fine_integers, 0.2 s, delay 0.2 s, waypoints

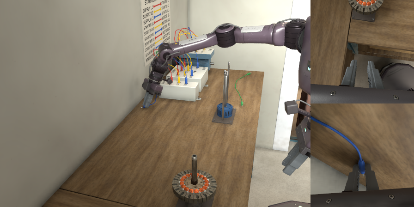R 659 -522 16, 41 6 -91, -32 94 -8, 11. L 455 302 187, 37 -21 -91, -51 -86 0, 21. Base. Camera 898 827 667, -19 -88 -43, -97 23 -5
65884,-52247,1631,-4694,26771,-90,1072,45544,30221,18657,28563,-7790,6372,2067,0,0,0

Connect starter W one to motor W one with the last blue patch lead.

66347,-50301,2631,-4908,26770,-67,0,45540,30245,18685,28565,-7791,6374,2067,1,14,11
